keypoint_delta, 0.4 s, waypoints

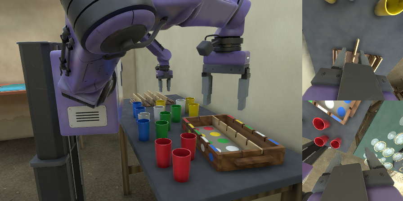R 176 135 514, 0 100 0, 79 0 -61, 75. L 79 263 1345, 1 100 0, -96 0 -29, 42. Base. Camera 384, -1 24 97, 100 3 0

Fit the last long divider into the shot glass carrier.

R500500500 L438499643499499500498499501 B500500500
